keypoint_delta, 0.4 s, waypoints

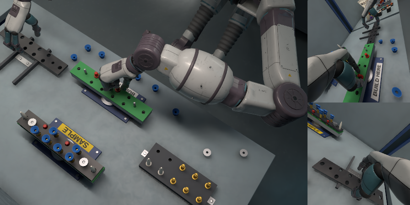R -472 979 761, 0 100 0, -59 0 -81, 71, tips 22 12 154, 30 104 155, 6 104 155. L -115 967 548, 0 100 -2, 100 0 9, 11, tips 22 -35 153, 23 -81 155, 9 -53 85. Base. Camera 1058, 2 89 45, 100 -2 0

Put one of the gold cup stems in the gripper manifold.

R500500501498500495502499503t500500500i500500500m500500500 L509469489503500503494500502t500500500i500500500m500499506 B500500500
